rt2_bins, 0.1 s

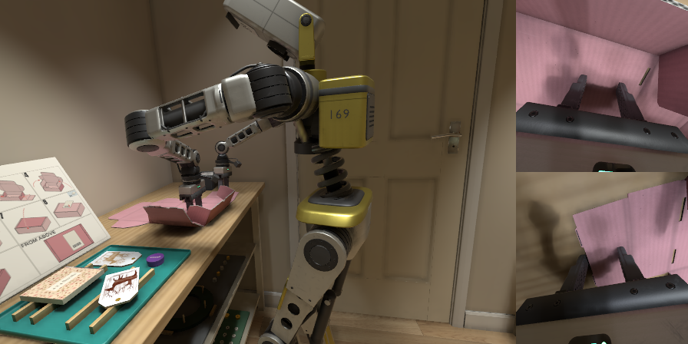R 526 -199 816, -3 12 -99, -27 96 12, 50. L 442 76 815, 0 0 -100, -30 95 0, 50. Base. Camera -211 703 1141, 50 -84 -20, -86 -50 -6

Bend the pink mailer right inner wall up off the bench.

0 127 131 135 128 128 128 139 128 128 128 128 128 128 139 128 128 128
